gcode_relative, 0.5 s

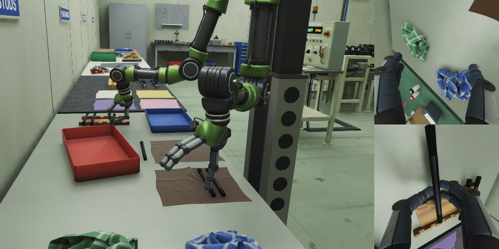R 538 -374 860, 42 -6 -91, 91 1 42, 8, tips 0 -13 143, 12 12 146, -12 12 146. L 355 510 970, 53 20 -82, -77 -28 -57, 126, tips 0 75 145, 12 -74 147, -12 -74 147. Base. Camera 523 1224 1316, -21 -94 -29, -98 21 4

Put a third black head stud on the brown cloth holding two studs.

T1 G91 G1 X-58.8 Y78.1 Z20.3 A-0.5 B-5.6 C0.7 S0.0
